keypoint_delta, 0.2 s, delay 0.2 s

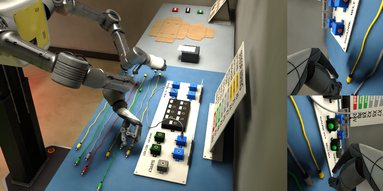R -57 877 908, -18 66 -73, 97 0 -24, 2, tips 17 38 133, 17 65 134, 7 47 79, -11 44 70. L 100 876 1534, 18 66 73, -97 0 24, 2, tips 16 -37 133, 17 -63 134, 7 -47 79, -11 -44 71. Base. Camera 926, 0 57 82, 100 -1 0

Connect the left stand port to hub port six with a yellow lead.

R503549514490462476499462474t499496502i499503502m500500501r500499501 L496550486502462528511462525t499503501i500496502m499500501r500501501 B500500500
